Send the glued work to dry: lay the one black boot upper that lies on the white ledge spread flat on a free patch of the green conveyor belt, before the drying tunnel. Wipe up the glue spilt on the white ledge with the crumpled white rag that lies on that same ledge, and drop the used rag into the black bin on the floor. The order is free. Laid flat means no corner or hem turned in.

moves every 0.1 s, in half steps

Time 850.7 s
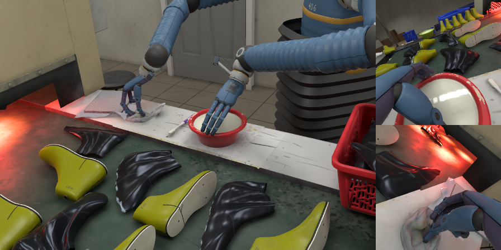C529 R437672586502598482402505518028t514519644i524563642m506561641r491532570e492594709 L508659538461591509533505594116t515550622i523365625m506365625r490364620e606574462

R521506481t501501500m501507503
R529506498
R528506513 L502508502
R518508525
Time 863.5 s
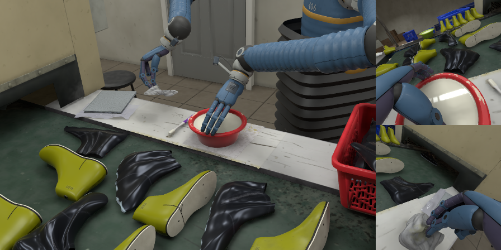C529 R454647593492594466401496512001t514530644i525547643m506544642r491536558e493586731 L507659538461591509533505594116t515550622i523365625m506365625r489364620e606574462

hold
hold
hold
hold
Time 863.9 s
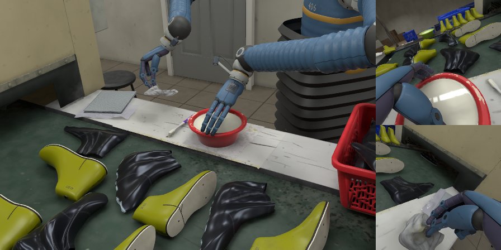C529 R454647593492594466401496512001t514530644i525547643m506544642r491536558e493586731 L507659538461591509533505594116t515550622i523365625m506365625r489364620e606574462

hold
hold
hold
Lt498496504
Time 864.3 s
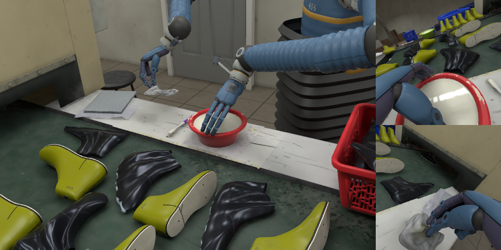C529 R454647593492594466401496512001t514530644i525546643m506544642r491536558e493586731 L507659538461591509533505594116t515550622i523365625m506365625r489364620e606574462

hold
hold
Lr499503502
hold
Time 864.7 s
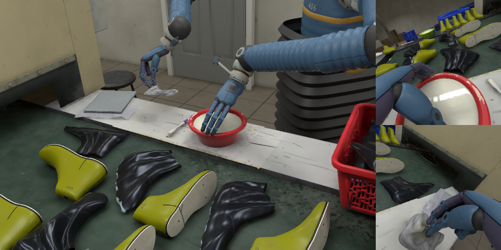C529 R454647593492594466401496512001t514530644i525546643m506544642r491536558e493586731 L507659538461591509533505594116t516549622i523365625m506365625r489364620e606574462

Lt497496503
hold
hold
hold
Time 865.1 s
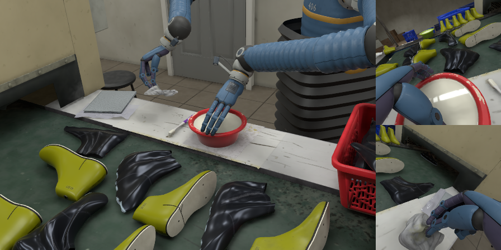C529 R454647593492594466401496512001t514530644i525546643m506544642r491536558e493586731 L507659538461591509533505594116t515550622i523365625m506365625r490364620e606574462

Lr498504502
hold
hold
Lr498503502
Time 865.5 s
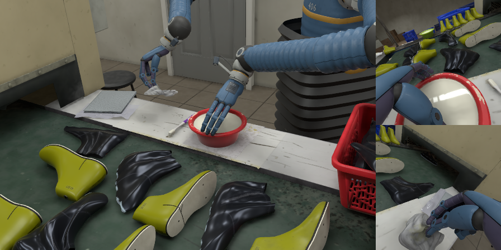C529 R454647593492594466401496512001t514530644i525546643m506544642r491536558e493586731 L507659538461591509533505594116t515550622i523365625m506365625r490365620e606574462

hold
hold
hold
hold
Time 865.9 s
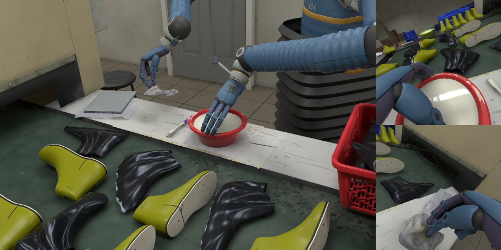C529 R454647593492594466401496512001t514530644i525546643m506544642r491536558e493586731 L507659538461591509533505594116t515550622i523365625m506365625r489364620e606574462

hold
hold
R506500527 L502504500
R510504554 L502502500
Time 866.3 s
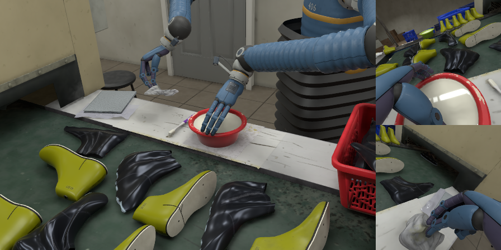C529 R455647594492594466401496512001t514530644i525546643m506544642r491536558e494586733 L507659538461591509533505594116t515550622i523365625m506365625r489365620e606574462

R515510583 L502500502
R519512600 L502496502
R519514610 L502494502t498496503r499502502
R519516612 L502492502
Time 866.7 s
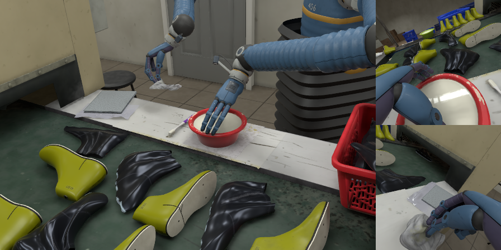C529 R458650614492594466401496512001t514530644i525546643m506544642r491536558e499587752 L507658538461591509533505594116t514548623i523365625m506365625r488367622e606574462

R519520610500504498500 L502488500t500498502r501499500
R519524610500506500500 L502482500
R517528608498510500500e549508589 L502470502t501502499r501498498
R517534608498514500500e550510583 L502456502t502503497e504480501
